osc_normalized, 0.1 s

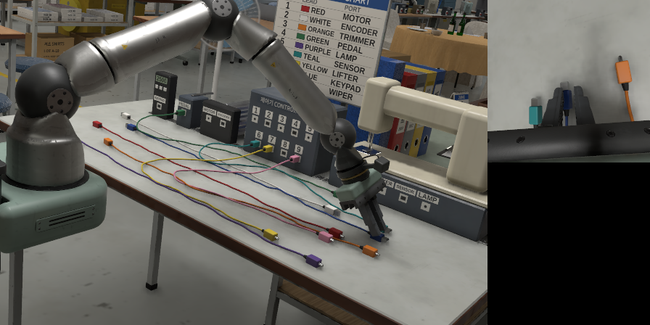R 576 -458 833, 23 -50 -83, -96 2 -27, 14. Base. Camera -615 -978 1364, 75 58 -32, 64 -76 14

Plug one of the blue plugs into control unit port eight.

[0.018, 0.009, 0.018, -0.001, 0.098, 0.000, 0.54, 0.000, 0.000, 0.000]
